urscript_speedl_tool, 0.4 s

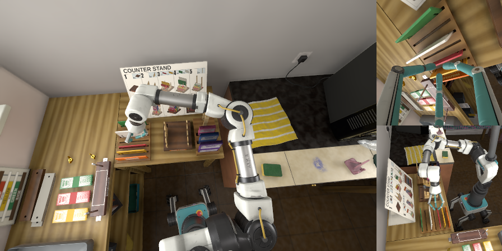R -287 753 237, -37 93 -7, 52 14 -84, 19, tips 0 -16 199, 14 8 200, -14 8 200. Camera 891, 0 93 37, 100 0 0

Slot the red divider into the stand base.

speedl(in_tool([-0.009, 0.029, 0.020, -0.06, 0.01, 0.71]), a=5)
rq_move(227)
set_thumb([0.000, 0.000, 0.000])
set_index([0.000, 0.000, 0.000])
set_middle([0.000, 0.000, 0.000])
